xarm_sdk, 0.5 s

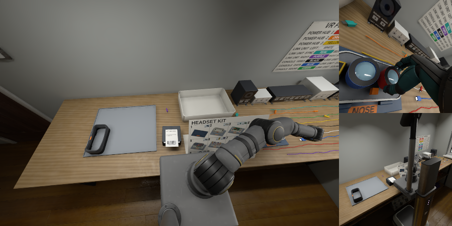R 286 -571 856, 0 0 -100, 87 -49 0, 50, tips 12 7 104, 18 70 105, 2 69 105. Base. Head -5 55. Camera 11 151 1543, 57 -5 -82, -9 -100 0
arm.set_servo_cartesian([285.9, -570.7, 855.7, 179.8, -0.1, 60.9])
arm.set_gripper_position(526)
arm.move_thumb(12.1, 7.2, 104.3)
arm.move_index(17.8, 70.0, 105.3)
arm.move_middle(2.4, 69.4, 105.4)
base.move(0.0, 0.0, 0.0)
head.move(-5.1, 55.0)

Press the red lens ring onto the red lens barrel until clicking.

arm.set_servo_cartesian([286.0, -570.7, 871.0, 180.0, -0.2, 60.8])
arm.set_gripper_position(786)
arm.move_thumb(13.0, -5.3, 104.2)
arm.move_index(17.9, 85.3, 105.3)
arm.move_middle(3.3, 84.6, 105.4)
base.move(0.2, 0.2, 0.0)
